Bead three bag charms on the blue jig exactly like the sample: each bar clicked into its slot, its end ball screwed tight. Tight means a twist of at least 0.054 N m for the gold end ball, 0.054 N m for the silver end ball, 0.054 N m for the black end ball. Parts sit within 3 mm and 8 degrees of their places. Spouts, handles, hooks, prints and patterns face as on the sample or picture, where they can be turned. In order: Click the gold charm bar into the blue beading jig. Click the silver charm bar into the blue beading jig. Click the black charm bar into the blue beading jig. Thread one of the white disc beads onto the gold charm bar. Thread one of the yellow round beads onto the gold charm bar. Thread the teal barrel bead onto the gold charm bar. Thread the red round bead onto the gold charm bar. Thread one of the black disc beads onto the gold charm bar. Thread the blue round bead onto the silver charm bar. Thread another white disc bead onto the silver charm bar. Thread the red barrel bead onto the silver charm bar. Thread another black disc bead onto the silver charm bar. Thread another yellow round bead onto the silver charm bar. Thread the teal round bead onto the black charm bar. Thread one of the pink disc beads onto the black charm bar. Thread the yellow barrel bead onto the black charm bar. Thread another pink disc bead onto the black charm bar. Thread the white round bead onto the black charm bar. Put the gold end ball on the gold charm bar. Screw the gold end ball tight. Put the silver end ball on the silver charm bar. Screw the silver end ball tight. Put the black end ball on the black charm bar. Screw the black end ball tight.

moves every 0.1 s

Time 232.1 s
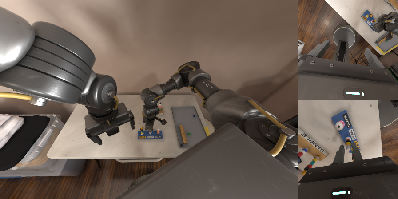C546 R499666336500600500493500400025e548570360 L468590292500600500588500547110e426479265

R500500500500442500500e496492501
R500500500500442500500
R500500500500442500500
R500500499500443500500
R500500500500442500500e495492501
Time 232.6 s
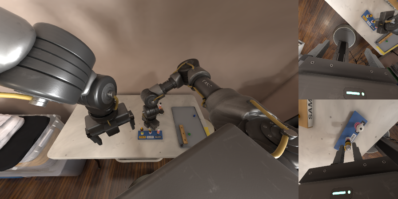C546 R499667336500600500579500438025e546568361 L468591292500600500588500547110e426479265

R500499500500442500500
R500499500500441500500
R500500500500442500500
R500500500500442500500e494493500
R500500500500442500500
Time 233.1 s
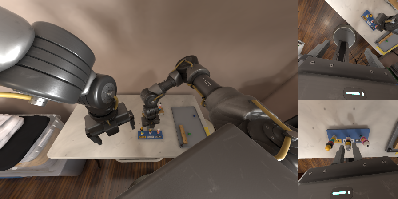C546 R499666336500600500595500531025e544564361 L468590292500600500588500547110e426479265

R500499499500442500500e494489501
R500500500500442500500
R500500500500442500500
R500500500500442500500
R500500500500442501500
